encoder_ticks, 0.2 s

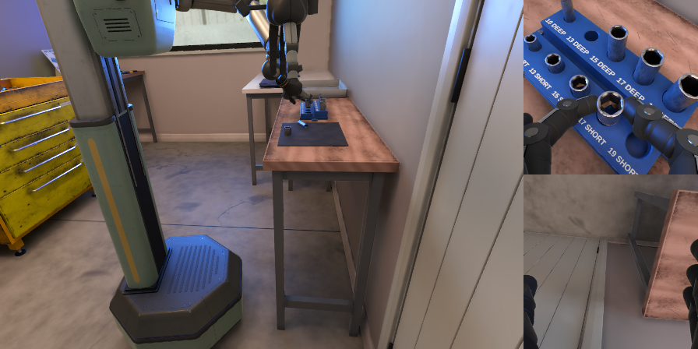R joints 137 56 -133 124 -75 20 61, 435 -313 1063, 0 0 -100, 0 100 0, 126, tips 0 -75 145, 23 74 147, 0 74 147, -23 74 147. L joints 89 35 -126 104 -65 -62 -77, 608 311 872, 69 40 -61, 50 -87 -1, 17, tips 0 18 144, 23 -78 145, 0 -16 146, -23 -78 145. Torso joints 769. Base. Camera 354 -914 1128, 3 90 -44, 100 -5 -5
3612,2686,537,3458,1192,2271,2740,126,0,-75,145,23,74,147,0,74,147,-23,74,147,3055,2450,612,3233,1312,1345,1172,17,0,18,144,23,-78,145,0,-16,146,-23,-78,145,769,0,0,2048

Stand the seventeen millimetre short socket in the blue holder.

3613,2686,537,3458,1191,2271,2740,126,0,-75,145,23,74,147,0,74,147,-23,74,147,3038,2457,604,3227,1356,1305,1139,2,0,-1,136,23,-77,145,0,14,131,-23,-77,146,769,0,0,2048
